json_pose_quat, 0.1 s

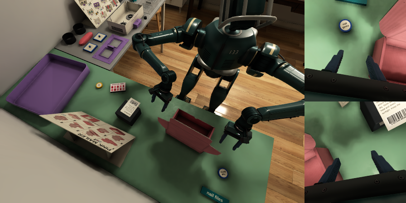R 500 -174 897, 39 -7 -92, -26 -96 -4, 79. L 507 254 897, 45 3 -89, 1 -100 -2, 59. Base. Camera 849 40 1720, -38 -28 -88, -53 85 -4
{"right": {"position": [0.500, -0.174, 0.897], "rotation": [0.009, 0.970, -0.134, 0.202], "gripper": 0.079}, "left": {"position": [0.507, 0.254, 0.897], "rotation": [0.013, -0.972, -0.001, -0.234], "gripper": 0.059}, "base": [0.000, 0.000, 0.000]}

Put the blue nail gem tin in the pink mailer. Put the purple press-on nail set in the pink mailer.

{"right": {"position": [0.495, -0.238, 0.895], "rotation": [0.019, 0.961, -0.207, 0.180], "gripper": 0.104}, "left": {"position": [0.525, 0.292, 0.890], "rotation": [0.015, -0.975, -0.005, -0.220], "gripper": 0.088}}
